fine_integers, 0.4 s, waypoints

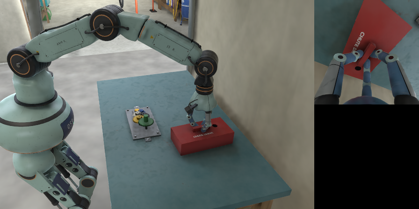R 633 -154 70, 0 0 -100, -31 95 0, 17, tips 0 -17 147, 14 9 146, -14 9 146. Base. Camera 479 -941 648, -1 85 -52, 100 0 -2
63256,-15421,6975,-4904,31014,-19,1714,0,-1748,14668,1370,853,14642,-1354,868,14613,0,0,0

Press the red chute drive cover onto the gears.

63112,-15252,8831,-4699,31037,-33,0,0,242,13613,-385,-547,13438,229,-375,13445,-22,13,-2
